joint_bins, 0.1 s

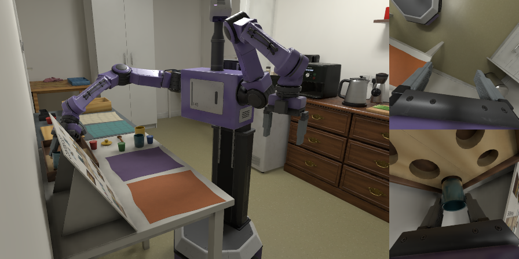R joints 105 41 55 71 -45 -35 -14, 720 -239 85, 55 39 -73, -57 82 0, 50. L joints 157 -14 -55 114 51 -78 -42, 349 477 234, 0 0 -100, 0 100 0, 94. Torso joints 659. Base. Camera 1108 788 503, -72 -63 -31, -66 75 1

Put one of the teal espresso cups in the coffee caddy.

128 127 127 127 128 127 129 108 128 128 128 128 128 128 128 255 128 128 128 128
